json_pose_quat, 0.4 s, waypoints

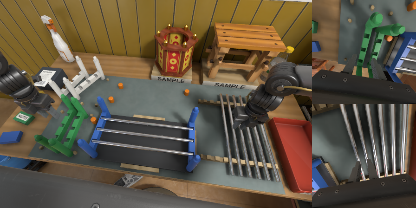R 481 -307 116, 0 -1 -100, 2 -100 1, 20. L 384 500 174, -1 -5 -100, 1 -100 5, 43. Base. Head 9 54. Camera 122 10 718, 58 9 -81, 15 -99 0
{"right": {"position": [0.481, -0.307, 0.116], "rotation": [0.003, 1.000, 0.008, -0.001], "gripper": 0.020}, "left": {"position": [0.384, 0.500, 0.174], "rotation": [0.025, 1.000, 0.007, -0.003], "gripper": 0.043}, "base": [0.000, 0.000, 0.000], "head": [0.150, 0.950]}

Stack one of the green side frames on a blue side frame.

{"right": {"position": [0.482, -0.306, 0.116]}, "left": {"position": [0.384, 0.499, 0.073], "rotation": [0.026, 1.000, 0.007, -0.001]}}
